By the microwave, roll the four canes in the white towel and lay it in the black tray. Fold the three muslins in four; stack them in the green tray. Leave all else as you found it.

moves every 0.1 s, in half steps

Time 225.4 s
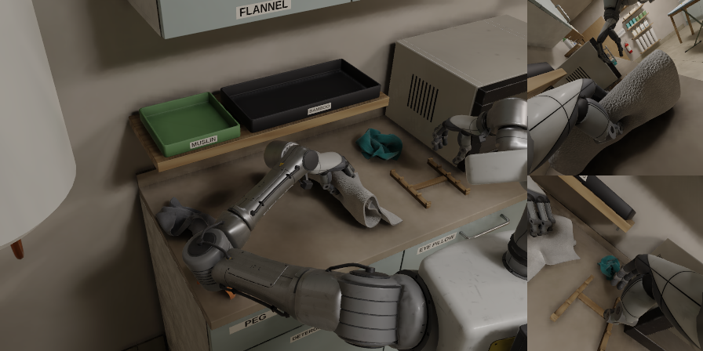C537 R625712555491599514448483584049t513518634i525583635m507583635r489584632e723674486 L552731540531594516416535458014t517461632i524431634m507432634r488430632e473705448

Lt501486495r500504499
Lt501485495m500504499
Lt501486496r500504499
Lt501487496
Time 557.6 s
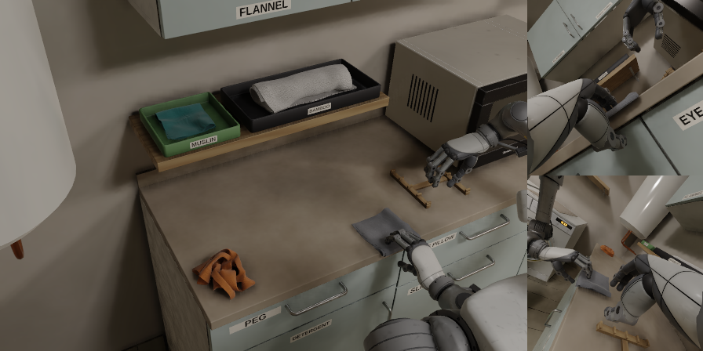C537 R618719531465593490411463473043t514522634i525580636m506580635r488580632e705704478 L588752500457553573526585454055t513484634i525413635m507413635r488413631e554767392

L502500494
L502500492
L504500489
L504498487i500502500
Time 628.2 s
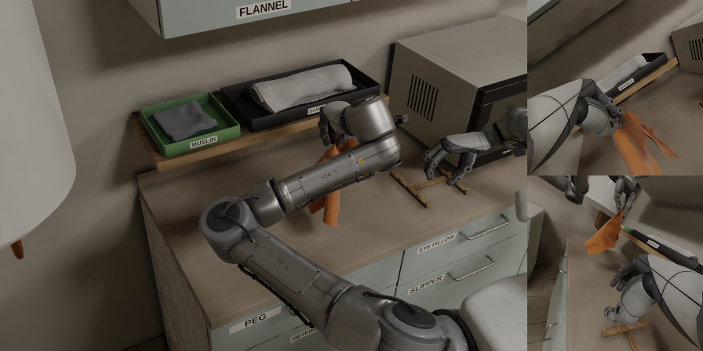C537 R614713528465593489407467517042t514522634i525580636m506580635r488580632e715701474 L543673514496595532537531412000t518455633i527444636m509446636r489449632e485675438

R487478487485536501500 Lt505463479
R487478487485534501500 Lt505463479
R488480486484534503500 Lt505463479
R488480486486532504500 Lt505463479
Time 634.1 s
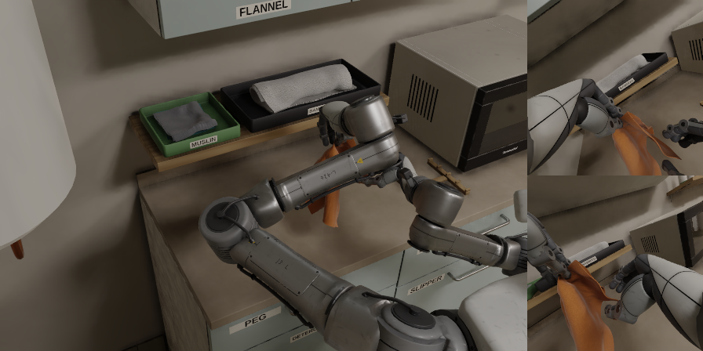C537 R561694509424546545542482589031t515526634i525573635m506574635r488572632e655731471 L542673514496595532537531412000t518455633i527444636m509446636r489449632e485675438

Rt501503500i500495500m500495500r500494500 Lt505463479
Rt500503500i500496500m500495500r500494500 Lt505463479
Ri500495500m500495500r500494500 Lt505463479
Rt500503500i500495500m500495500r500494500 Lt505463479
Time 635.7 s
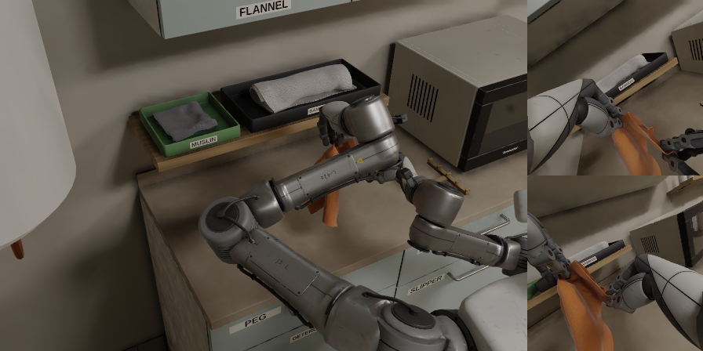C537 R561694509424546545542482589000t517540636i526553636m507553636r488552632e655731471 L542673514496595532537531412000t518455633i527444636m509446636r489449632e485675438

Rt503525490i496487494m499492495 Lt505463479
Rt505539481i493479490m499487493 Lt505463479
Rt506543477i492476488m499486493 Lt505463479
Rt506541477i492477488 Lt505463479
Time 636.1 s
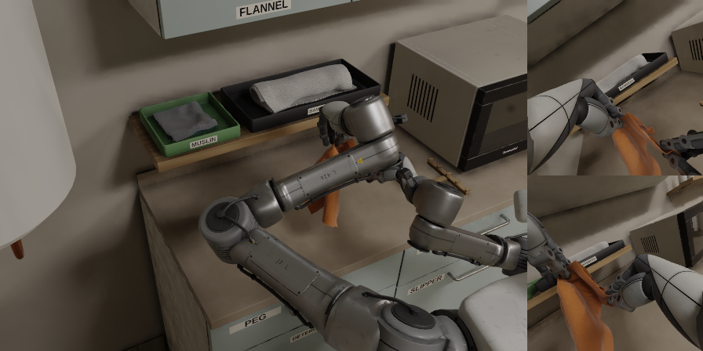C537 R561694509424546545542482589000t517544635i526553635m504550635r488551632e655731471 L542673514496595532537531412000t518455633i527444636m509446636r489449632e485675438

Rt505540478 Lt505463479
Rt505540478i492477488 Lt505463479
Rt505540478 Lt505463479
Rt505540478m500489493 Lt505463479
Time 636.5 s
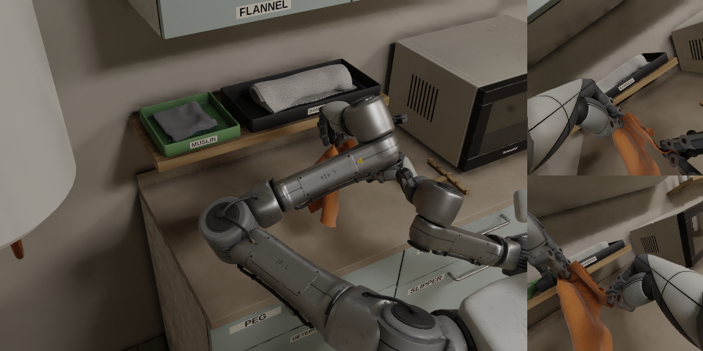C537 R561694509424546545542482589000t518545634i526553635m505550635r488551632e655731471 L542673514496595532537531412000t518455633i527444636m509446636r489449632e485675438

Rt505540478 Lt505463479
Rt505540478 Lt505463479
Rt505540478 Lt505463479
Rt505540478 Lt505463479
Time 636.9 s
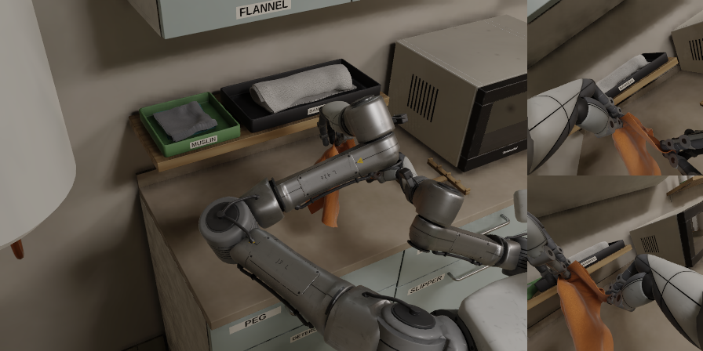C537 R561694509424546545542482589000t518545635i526553635m507551636r488551632e655731471 L542673514496595532537531412000t518455633i527444636m509446636r489449632e485675438

Rt505540478 Lt505463479
Rt505540478 Lt505463479
Rt505540478 Lt505463479
Rt505540478 Lt505463479
Rt505540478 Lt505463479
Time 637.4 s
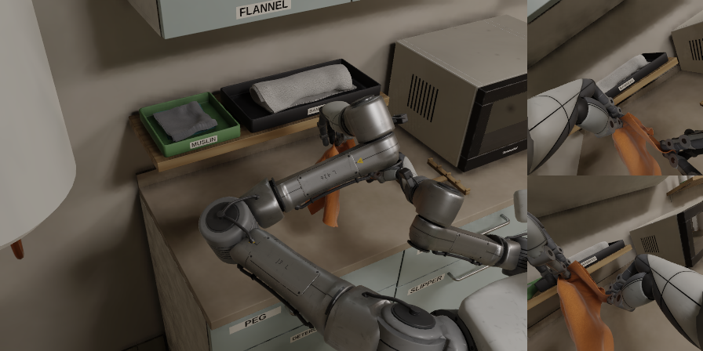C537 R561694509424546545542482589000t518545635i526553635m507551636r488551632e655731471 L542673514496595532537531412000t518455633i527444636m509446636r489449632e485675438

Rt505540478 Lt505463479
Rt505540478 Lt505463479
Rt505540478 Lt505463479
R503496499500498500500t505540478 Lt505463479
R504494501500496500500t505540478 Lt505463479
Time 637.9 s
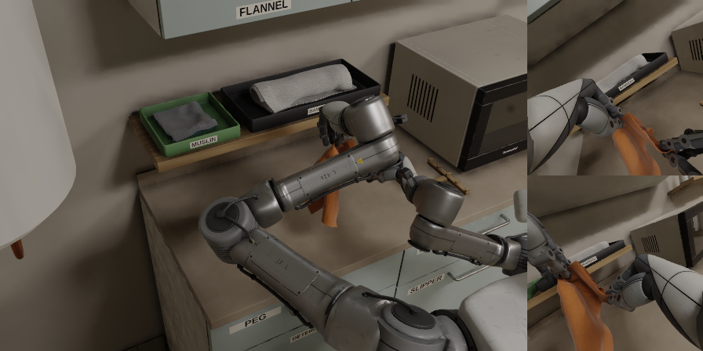C537 R561694509424546545541482589000t518545635i526553635m507551636r488551632e655731471 L542673514496595532537531412000t518455633i527444636m509446636r489449632e485675438

R506490506499490497500t505540478 Lt505463479
R509484511497484497500t505540478e533484515 L503496499t505463479
R513478517497478497500t505540478e546476521 L503494497502502501500t505463479
R514476521497472495500t505540478 L503494497t505463479
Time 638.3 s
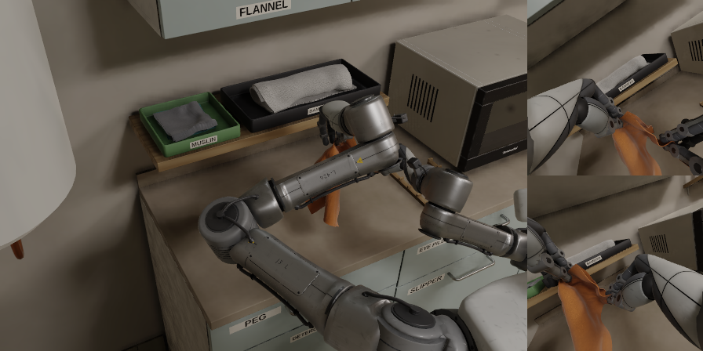C537 R562691512420549534529483594000t518545634i526553635m507551636r488551632e661728474 L542673514496595532536532412000t518455633i527444636m509446636r489449632e484675438

R514472523497468495500t505540478 L503494497502502501500t505463479
R514468523498466493500t505539478 L503494499502502501500t505463479
R512468523498466493500t505539478 L501496498503502503500t505463479
R510468522498468493500t505539478 L501496496503502503500t505463479
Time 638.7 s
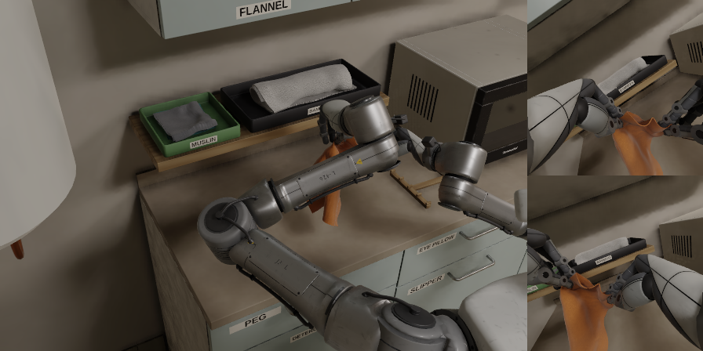C537 R564685517417554513505484599000t518545634i526553635m507552636r488551632e671721479 L542672514495594534535534412000t518455634i527445636m509446636r489449632e484675437

R506468521498468493500t505539478e543448524 L503496497502504501500t505463479
R503468518501468492500t505539478e538440525 L503498497502504501500t505463479
R500468519501468490500t505539478 L501500496504504501500t505463479
R498466518500468487500t505539478 L501502496506504502500t505463479
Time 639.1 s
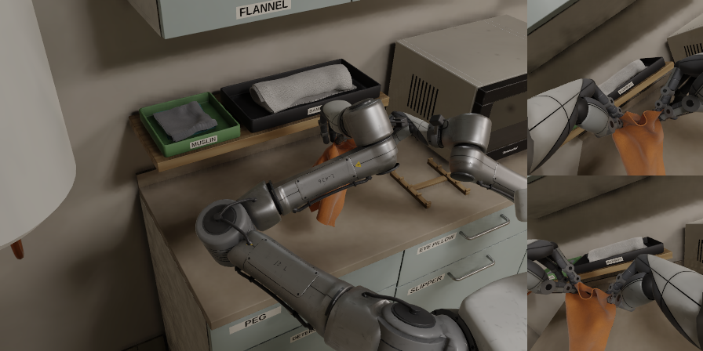C537 R564680520419559497484484598000t518546634i526553635m508552636r488551632e679709484 L542672514496593536532535412000t518455634i527445636m509446636r489449632e483675436

R498462520500466485500t505539478 L501502498505506504500t505462479
R496460520503464484500t505539478 L501502496505506504500t505462479
R495458522505464485500t505538478 L501502496505506504500t505462479
R494460519505466485500t505538478 L501502496505506504500t505462479
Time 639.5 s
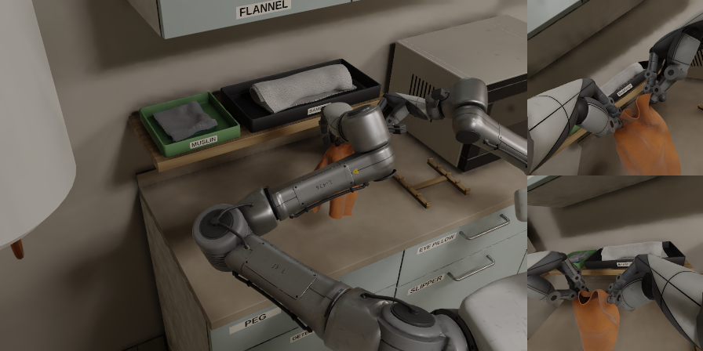C537 R563672524431568476456486589000t518546634i526553636m508552636r488551632e681693489 L543673514495592540527540412000t518455634i527445636m509446636r489449632e482677435

R494460519507468485500t505538478 L501502496505508504500t505462479
R495462517509470486500t505538479 L499502496506506502500t505462479
R496466513508472488500t505538479 L501502496506506502500t505462479
R495472509506476489500t505538479 L501502496506506502500t505462479
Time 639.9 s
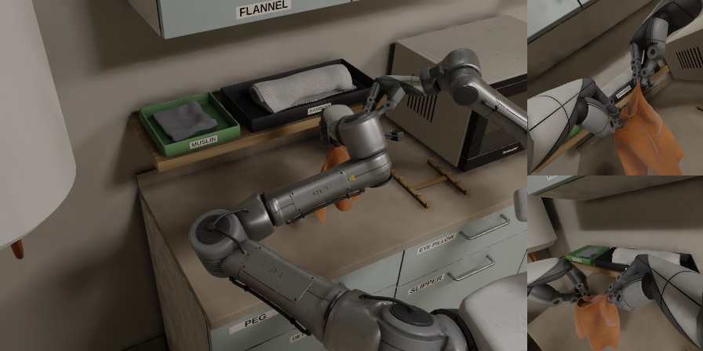C537 R562666527444575466437487576000t518547634i527554636m508553636r488551632e676679492 L542674514495590543522543413000t518455634i527445636m509446636r489449632e480678432

R498478508505482491500t505538479 L501500498503504503500t505462479
R498484506504488495500t505537479 L501500498501502503500t505462479
R499490502503492497500t505537479 L503500499502502501500t505462479
Rt505537479 Lt505462479
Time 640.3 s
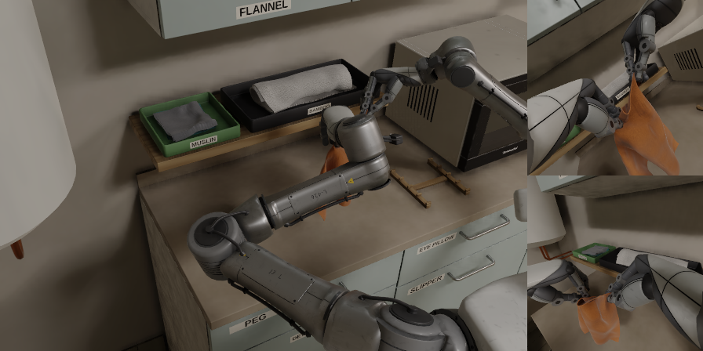C537 R561663528450578463430488570000t518547634i527554636m508553636r488551632e672674492 L542674514495589545520545413000t518455634i527445636m509446636r489449632e479679431

Rt505537479 Lt505462479
Rt505537479 Lt505462479
Rt505537479 Lt505462479
Rt505537479 Lt505462479
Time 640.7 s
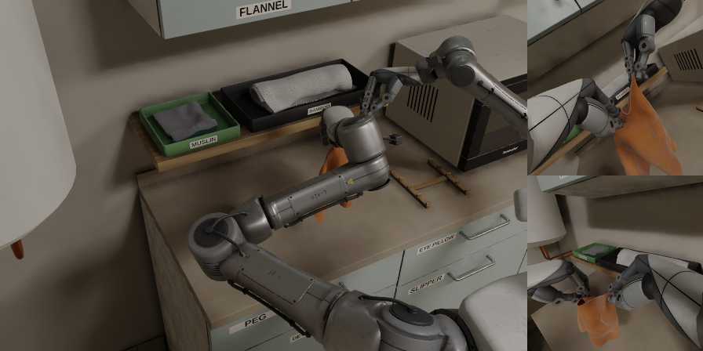C537 R561663528450578464430488570000t518547634i527554636m508553636r488551632e672673492 L542674514495589545520545413000t518455634i527445636m509446636r489449632e479680431

Rt505537479 Lt504467483i493522490m497512494r499497500
Rt505537479 Lt500488494i497505497m498498498r499492500
Rt505537479 Lt497513500i500485500m500481501r500481501
Rt505537479 Lt496522501i499478500m499479500r500479500
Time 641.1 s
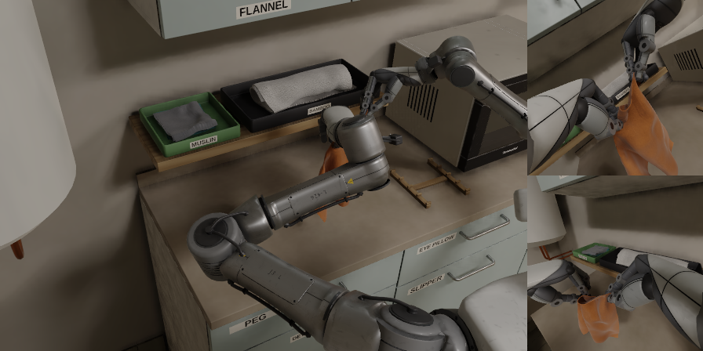C537 R561663528450578464430488571000t518547634i527554636m508553636r488551632e672673492 L542674514495589545520545413005t517459633i526440637m508436636r488436632e479680431

Rt505537479 Lt496524501i500476499m498483499
Rt505537479 Lt498515501i499485499m498489499r500490499
Rt505537479 Lt499504499i499495499m499495499r500494500
Rt505537479 Lt500499500
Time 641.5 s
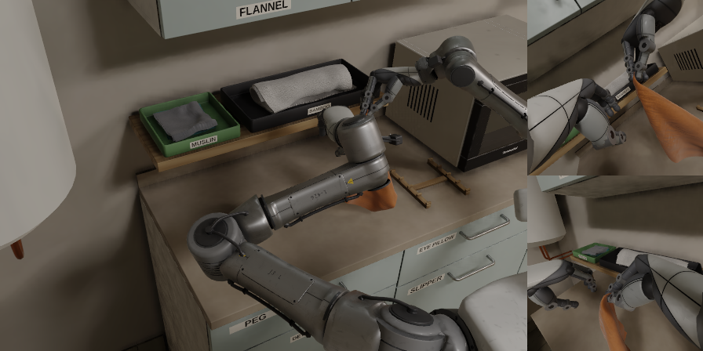C537 R561663528450578464430488571000t518547634i527554636m508553636r488551632e672673492 L542674514495589545520545413041t514478634i525421635m506422635r488422631e479680431

Rt505537479 Li500501500r500498500
Rt505537479
Rt505537479
Rt505537479
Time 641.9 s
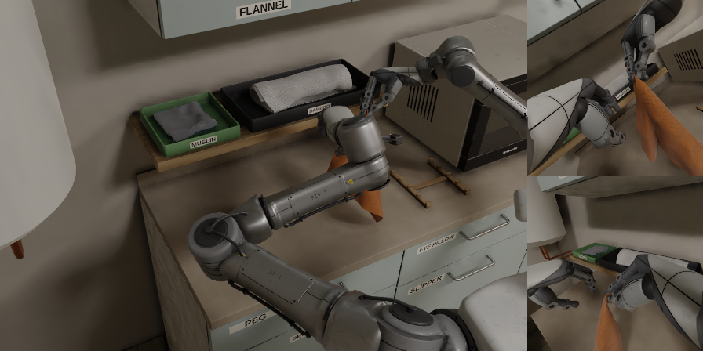C537 R561663528450578464430488571000t518547634i527554636m508553636r488551632e672673492 L542674514495589545520545413040t514477634i525421635m506422635r488421631e479680431

Rt505537479
Rt505537479
Rt505537479
Rt505537479
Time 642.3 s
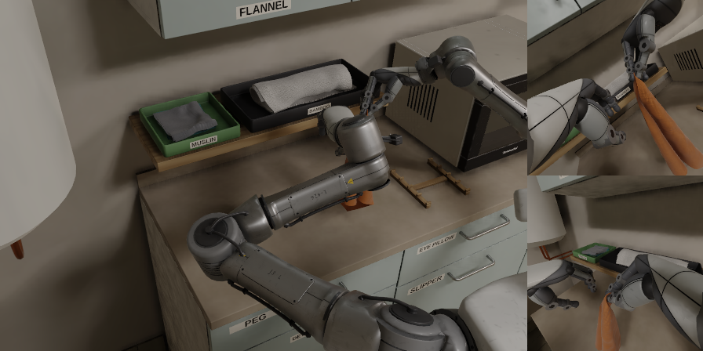C537 R561663528450578464430488571000t518547634i527554636m508553636r488551632e672673492 L542674514495589545520545413039t514477634i525421635m506422635r488421631e479680431

Rt505537479
Rt505537479
Rt505537479
Rt505537479
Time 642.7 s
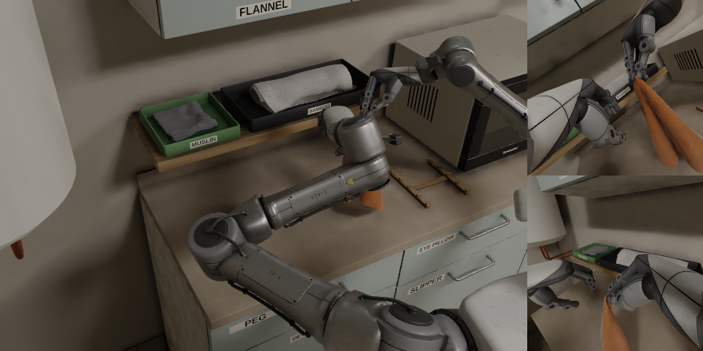C537 R561663528450578464430488571000t518547634i527554636m508553636r488551632e672673492 L542674514495589545520545413039t514477634i525421635m506422635r488421631e479680431

Rt505537479
Rt505537479
Rt505537479
Rt505537479
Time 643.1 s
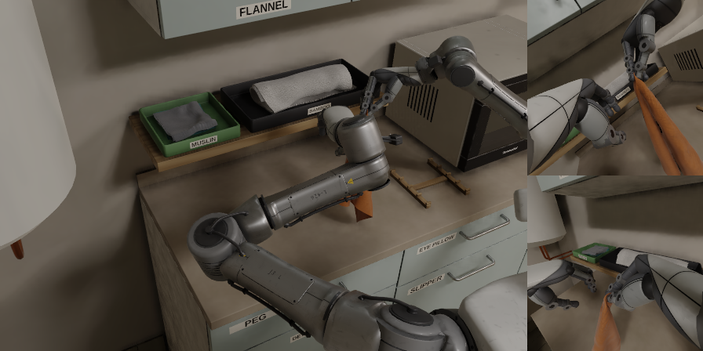C537 R561663528450578464430488571000t518547634i527554636m508553636r488551632e672673492 L542674514495589545520545413039t514477634i525421635m506422635r488421631e479680431

Rt505537479
Rt505537479
Rt505537479
Rt505537479
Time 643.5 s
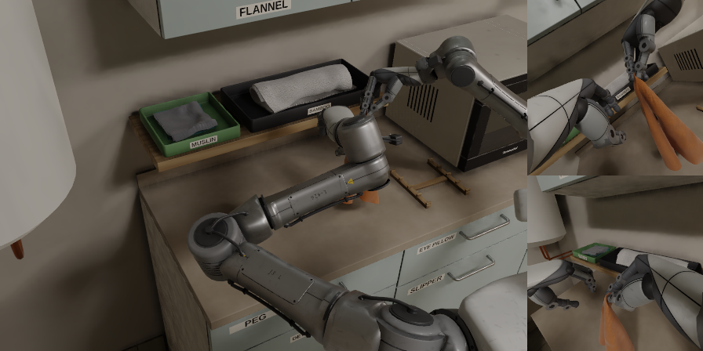C537 R561663528450578464430488571000t518547634i527554636m508553636r488551632e672673492 L542674514495589545520545413039t514477634i525421635m506422635r488421631e479680431

Rt505537479
Rt505537479
Rt505537479
Rt505537479
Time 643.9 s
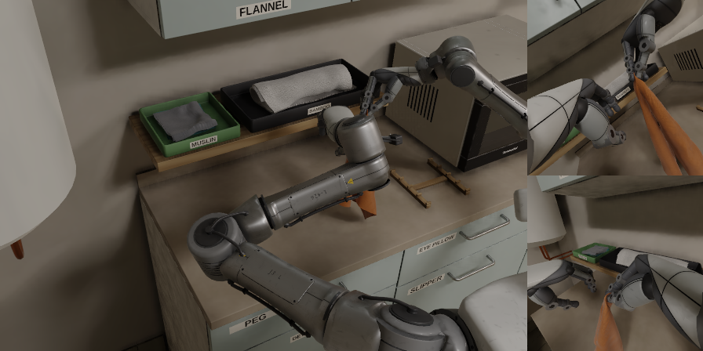C537 R561663528450578464430488571000t518547634i527554636m508553636r488551632e672673492 L542674514495589545520545413039t514477634i525421635m506422635r488421631e479680431

Rt505537479
Rt505537479
Rt505537479
Rt505537479
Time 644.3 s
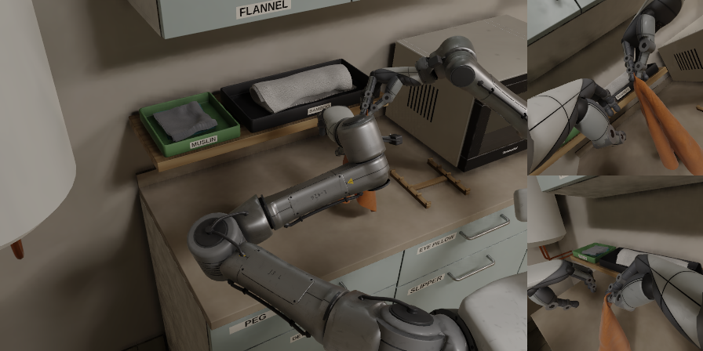C537 R561663528450578464430488571000t518547634i527554636m508553636r488551632e672673492 L542674514495589545520545413039t514477634i525421635m506422635r488421631e479680431

Rt505537479
Rt505537479
Rt505537479
Rt505537479
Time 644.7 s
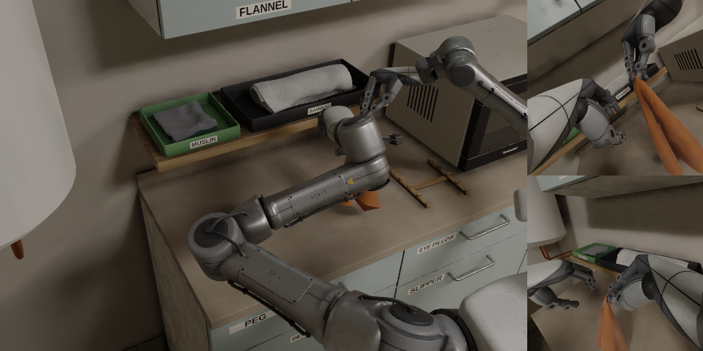C537 R561663528450578464430488571000t518547634i527554636m508553636r488551632e672673492 L542674514495589545520545413039t514477634i525421635m506422635r488421631e479680431

Rt505537479
Rt505537479
Rt505537479
Rt505537479
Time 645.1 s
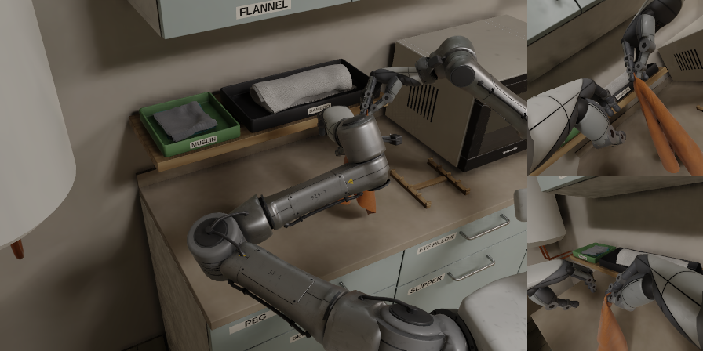C537 R561663528450578464430488571000t518547634i527554636m508553636r488551632e672673492 L542674514495589545520545413039t514477634i525421635m506422635r488421631e479680431

Rt505537479
Rt505537479
Rt505537479
Rt505537479
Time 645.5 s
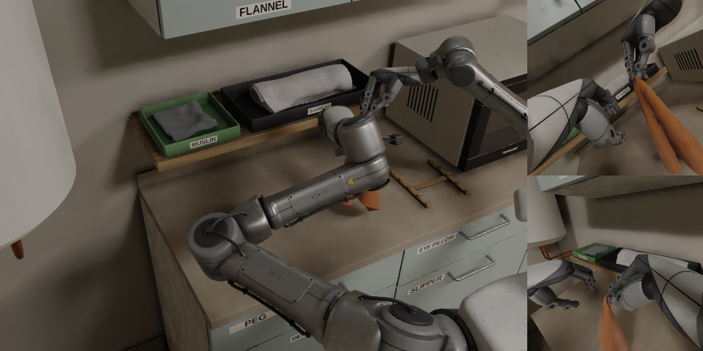C537 R561663528450578464430488571000t518547634i527554636m508553636r488551632e672673492 L542674514495589545520545413039t514477634i525421635m506422635r488421631e479680431

Rt505537479
Rt505537479
Rt505537479
Rt505537479
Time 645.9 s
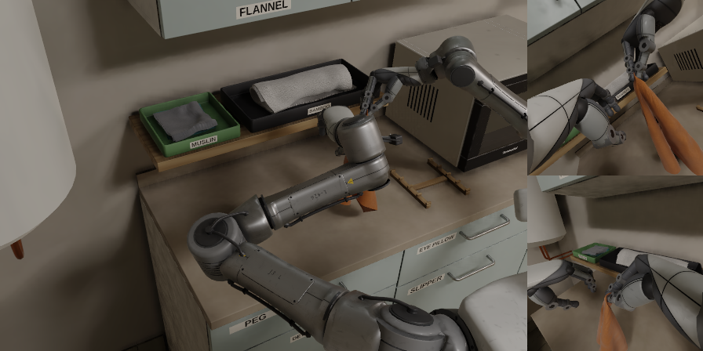C537 R561663528450578464430488571000t518547634i527554636m508553636r488551632e672673492 L542674514495589545520545413039t514477634i525421635m506422635r488421631e479680431

Rt505537479
Rt505537479
Rt505537479
Rt505537479
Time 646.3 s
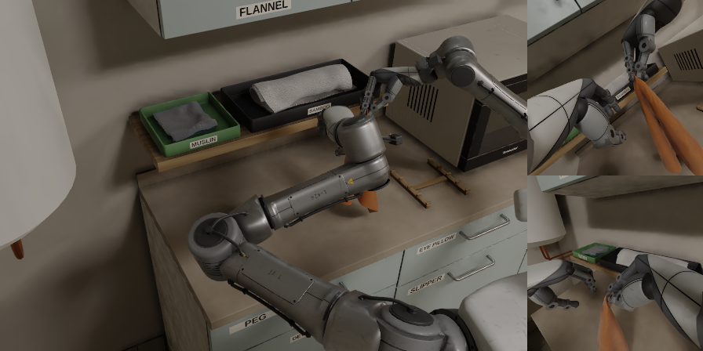C537 R561663528450578464430488571000t518547634i527554636m508553636r488551632e672673492 L542674514495589545520545413039t514477634i525421635m506422635r488421631e479680431

Rt505537479
Rt505537479
Rt505537479
Rt505537479
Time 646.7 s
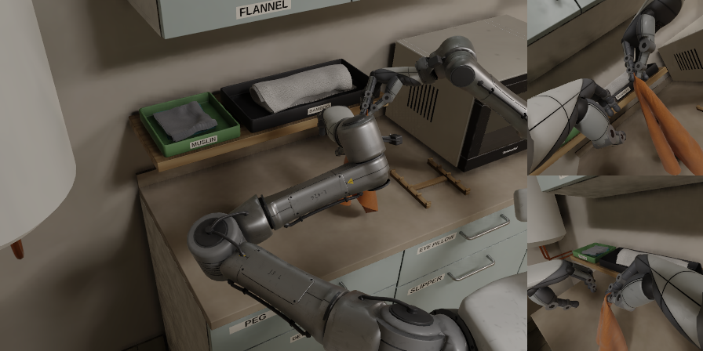C537 R561663528450578464430488571000t518547634i527554636m508553636r488551632e672673492 L542674514495589545520545413039t514477634i525421635m506422635r488421631e479680431

Rt505537479
Rt505537479
Rt505537479
Rt505537479
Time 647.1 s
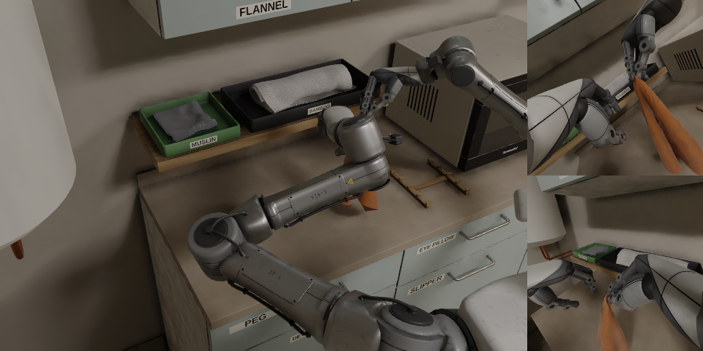C537 R561663528450578464430488571000t518547634i527554636m508553636r488551632e672673492 L542674514495589545520545413039t514477634i525421635m506422635r488421631e479680431

Rt505537479
Rt505537479
Rt505537479
Rt505537479
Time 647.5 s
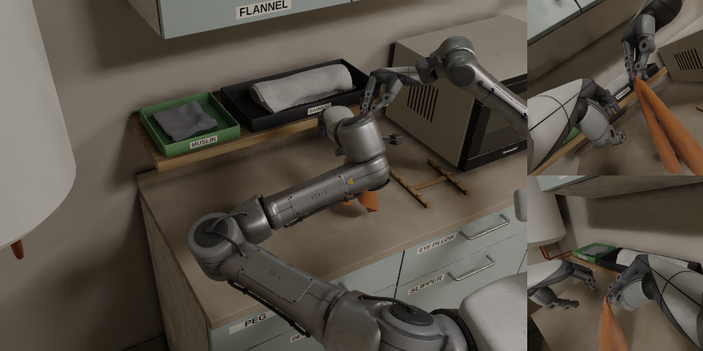C537 R561663528450578464430488571000t518547634i527554636m508553636r488551632e672673492 L542674514495589545520545413039t514477634i525421635m506422635r488421631e479680431

Rt505537479
Rt505537479
Rt505537479
Rt505537479
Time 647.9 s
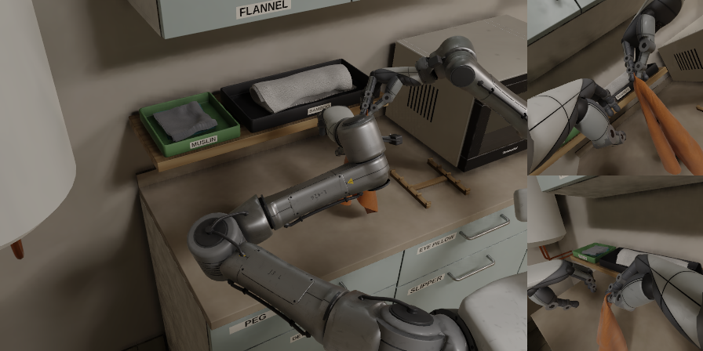C537 R561663528450578464430488571000t518547634i527554636m508553636r488551632e672673492 L542674514495589545520545413039t514477634i525421635m506422635r488421631e479680431

Rt505537479
Rt505537479
Rt505537479
Rt505537479
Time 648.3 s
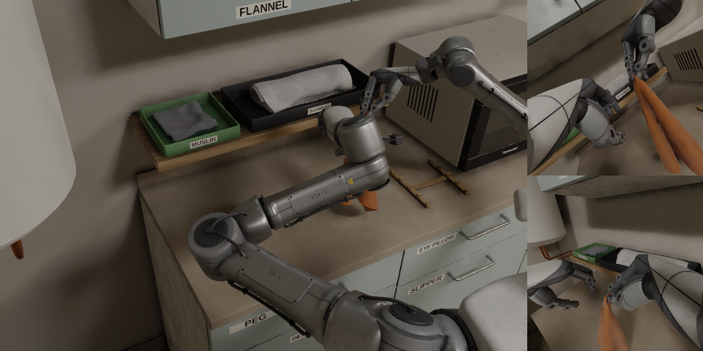C537 R561663528450578464430488571000t518547634i527554636m508553636r488551632e672673492 L542674514495589545520545413039t514477634i525421635m506422635r488421631e479680431

Rt505537479
Rt505537479
Rt505537479
R503496499503498499500t505537479 L501498496
Rt505537479 L501500496499502502500
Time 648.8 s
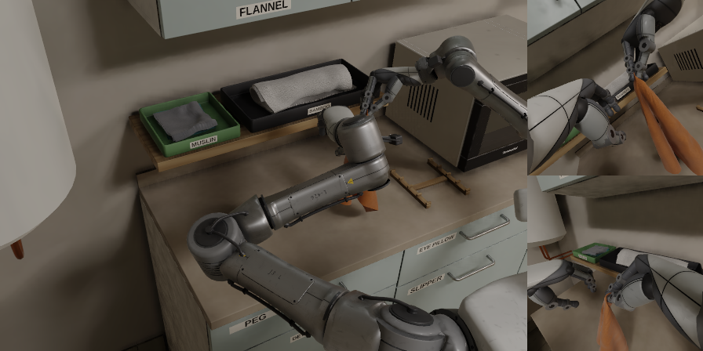C537 R561663528450579464430488570000t518547634i527554636m508553636r488551632e672673492 L542674514495589545520545413039t514477634i525421635m506422635r488421631e479680431

R502496501506494496500t505537479 L500504494499504502500
R501494504508490494500t505537479 L499508491499508504500
R500492506511486491500t505537479 L498510487498510506500
R500490506514484488500t505537479 L499514485498512506500
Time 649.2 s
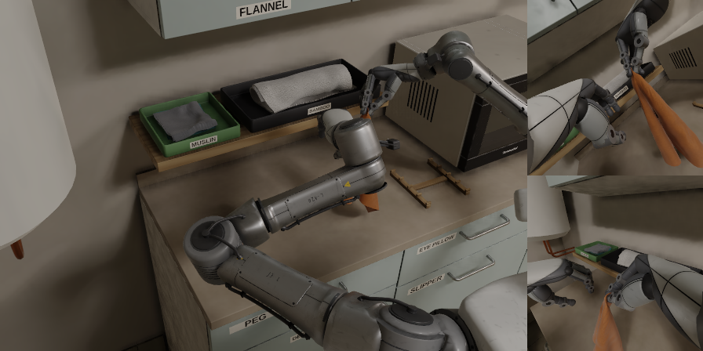C537 R562663530456583465425487565000t518547634i527554636m508553636r488551632e669670492 L542676513495589544514545412039t514477634i525421635m506422635r488421631e477680429

R500490506517482487500t505537479 L497516484498514506500
R499488508519480487500t505537479 L497518484498518508500
R501488509521478488500t505537479 L497520482497518510500
R503488509523476486500t505537479 L498522480497518510500
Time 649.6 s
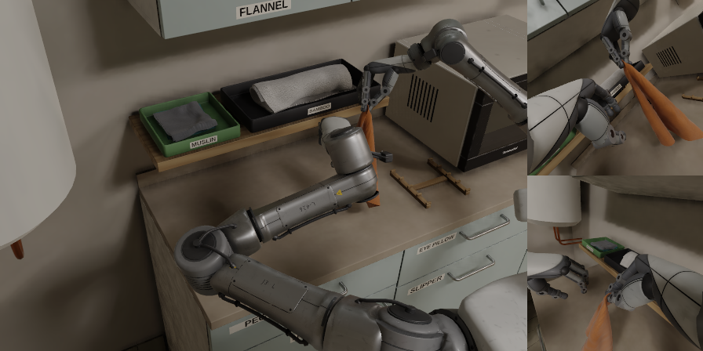C537 R562662532467589470417487554000t518547634i527554636m508553636r488551632e664664492 L541680510495590544503544410039t514477634i525421635m506422635r488421631e473681423

R504490508525476487500t505537479 L500522481499520510500e479502468
R504490508526474490500t505537479 L498522480499520510500
R506492508526474491500t505537479 L500522481499520510500
R508492507526476491500t505537479 L502522482499520510500
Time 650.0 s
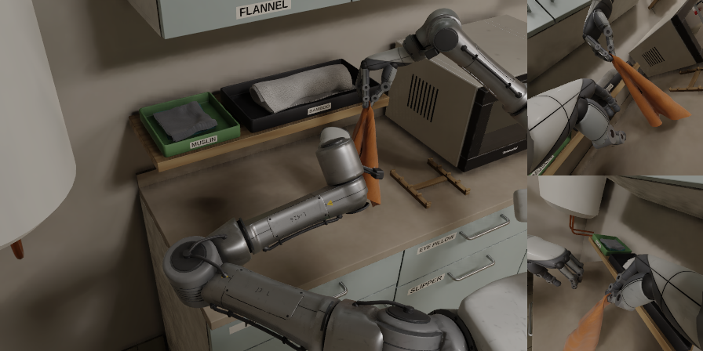C537 R563660535480597483406486532000t518547634i527554636m508553636r488551632e659658492 L540685506494590543486542410039t514477634i525421635m506422635r488421631e469682417

R509494505525476493500t505537479 L503520484501518511500
R511494504523476495500t505537479 L505518485501516511500
R512496502523478495500t505537479 L509516486501514511500
R515496500522478497500t505537479 L510516488500514513500
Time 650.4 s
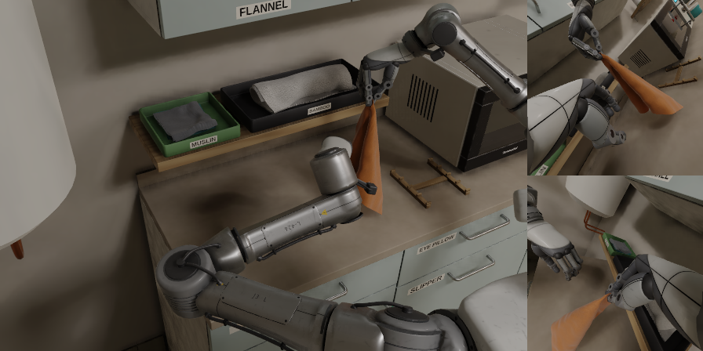C537 R564659537486599495402486516000t518547634i527554636m508553637r488551632e657656491 L540689503493589544473541413039t514477634i525421635m506422635r488421631e467683412

R516498501522478497500t505537479 L514516490500514513500
R518498502521476498500t505537479 L518516491501514515500
R518498502521474498500t505537479 L521516492501516515500
R520498502524472497500t505537479 L523518493503516518500
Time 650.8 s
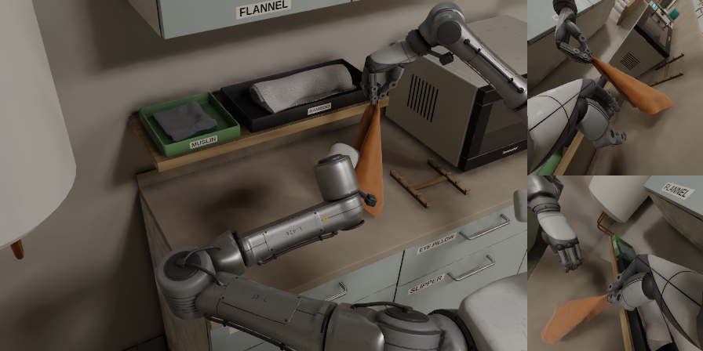C537 R567659538487599511401487495000t518548634i527554636m508553637r488551632e659656491 L543693502488588546459538417039t514477634i525421635m506422635r488421631e467683412

R522500503526472498500t505536479 L526518491505516518500
R524500504525472500500t505536479 L528516492504514520500
R526500504523470501500t505536479 L530516493504514520500
R527500507522470503500t505536479 L532518493506516521500
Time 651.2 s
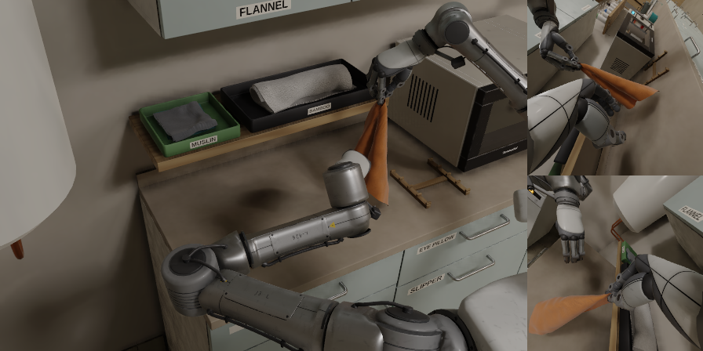C537 R571659540484596524404491475000t518548634i527554636m508553637r488551632e662658492 L547697501481585549447534422039t514477634i525421635m506422635r488421631e469684415

R525500506524470504500t505536479 L531518495507516519500
R526500504524472504500t505536479e521510500 L531518495508516520500
R526500504522472505500t505536479e519512500 L531516495508514520500
R525500506521472507500t505536479e516510501 L531516495509514518500
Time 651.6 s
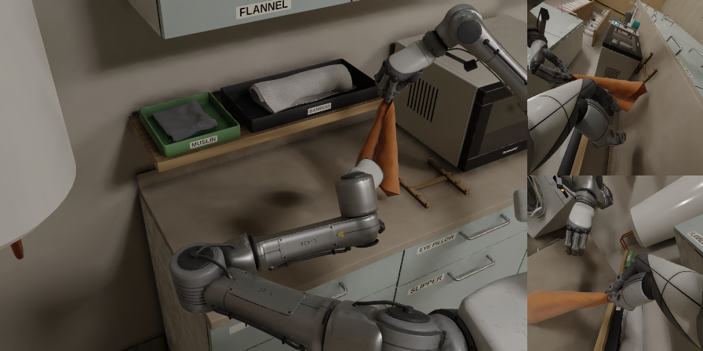C537 R576660542474589537413495452000t518548634i527554636m508553637r488551632e667660492 L554701500475578557432528432039t514477634i525421635m506422635r488421631e471687419

R523500505519474506500t505536479 L528514497508514515500
R522500505519476506500t505536479 L527514496508514515500
R520500504517478507500t505536479 L525512495508512515500
R520500504515480507500t505536479 L525512495508510513500
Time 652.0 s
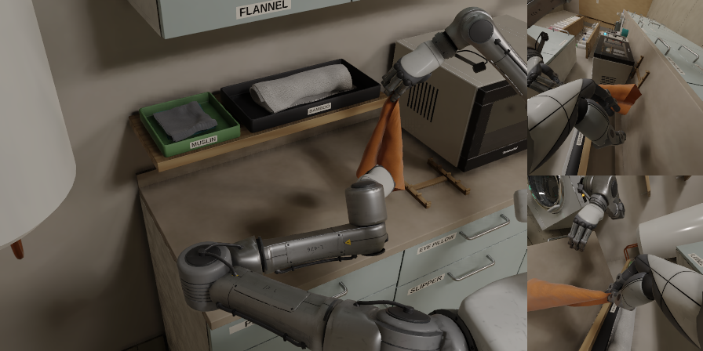C537 R580660544463582543423498437000t518548634i527554636m508553637r488551632e671663492 L559704500472572564423524440039t514477634i525421635m506422635r488421631e474689422

R518500504511482506500t505536479 L520508498507508511500
R514500502509484505500t505536479 L515508499506508508500
R511500499507488504500t505536479 L511506497506506506500
R507500498506494502500t505536479 L509504497505504504500
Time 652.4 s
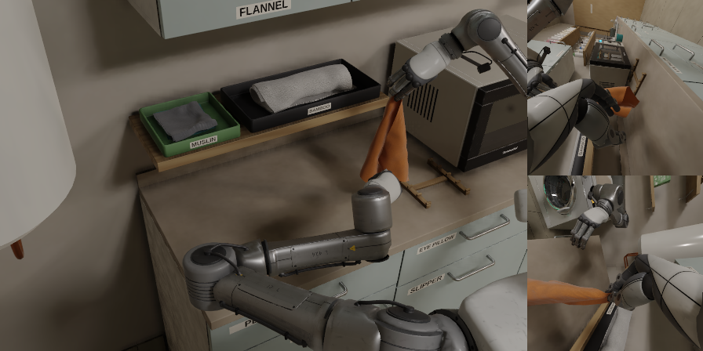C537 R582660545454577544430500428000t518548633i527554636m508553637r488551632e673665492 L563706500471567569419521446039t514477634i525421635m506422635r488421631e475692424

R505498497504496501500t505536479 L507500498501502503500
Rt505536479
Rt505536479 L501498498
R501498498t505536479
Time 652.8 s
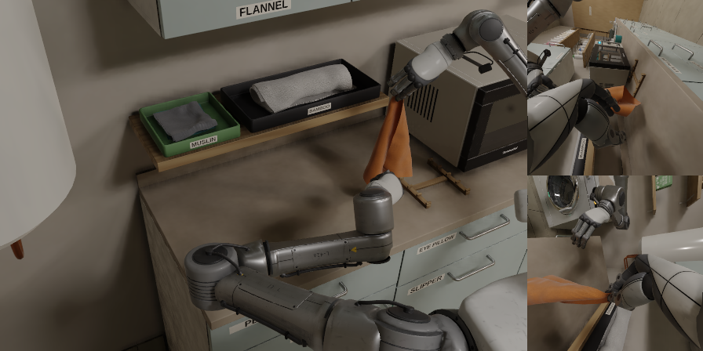C537 R583660545453577544432501427000t518548633i527554636m508553637r488551632e673665492 L563706500471566569418520446039t514477634i525421635m506422635r488421631e476692424

Rt505536479
Rt505536479
Rt505536479
Rt505536479
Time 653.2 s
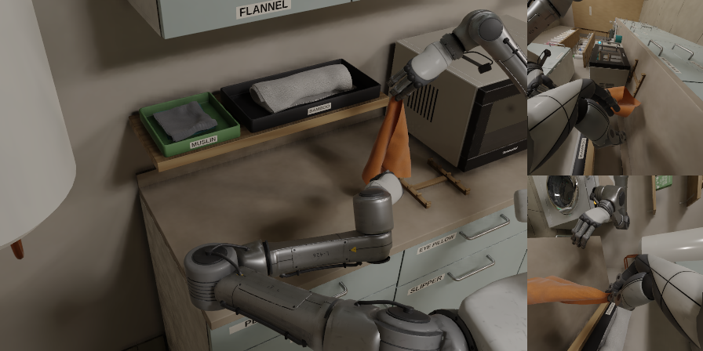C537 R583660545453577544432501427000t518548633i527554636m508553637r488551632e673665492 L563706500471566569418521446039t514477634i525421635m506422635r488421631e476692424

Rt505536479
Rt505536479
Rt505536479
Rt505536479
